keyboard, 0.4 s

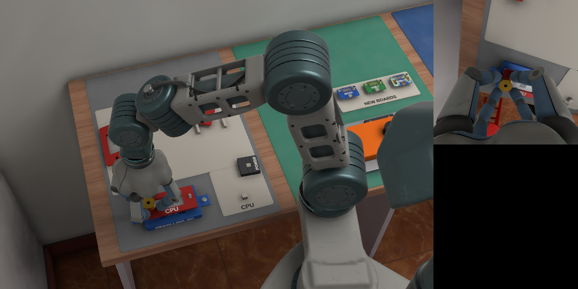R -152 1037 604, 0 100 0, 98 0 -20, 31, tips 0 -25 158, 25 0 158, 0 25 158, -25 0 157. Camera 1941, -1 81 58, 100 1 0

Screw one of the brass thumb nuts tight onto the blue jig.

> e2 x21 thumb 0 7 0 index -5 0 0 middle 0 -7 0 ring 5 0 0
